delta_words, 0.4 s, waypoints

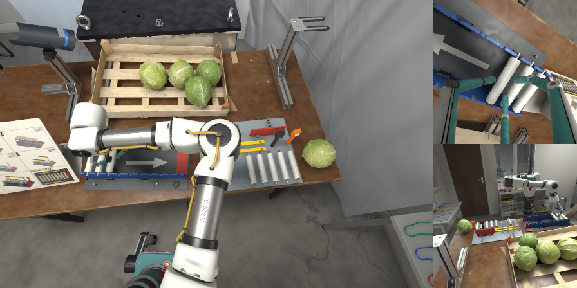R -403 782 297, -24 97 0, -97 -24 -2, 44, tips 0 -29 199, 24 15 199, -24 14 199. Base. Camera 868, 3 91 41, 100 -3 0

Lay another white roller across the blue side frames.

R right 158 up 23 near 17 ccw 2 tipright 5 open 3t500499500i502500501m498500501 B500500500
